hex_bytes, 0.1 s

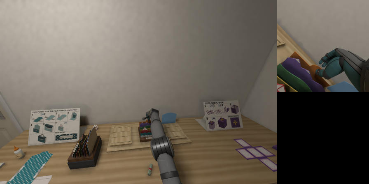R 94 582 726, 0 98 19, -11 -19 98, 17, tips 13 24 104, 18 54 106, 3 54 105. Base. Camera 743, 0 38 92, 100 0 0

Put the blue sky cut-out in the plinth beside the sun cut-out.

80183B7037B08018039A9800800800800800800800800800800800800
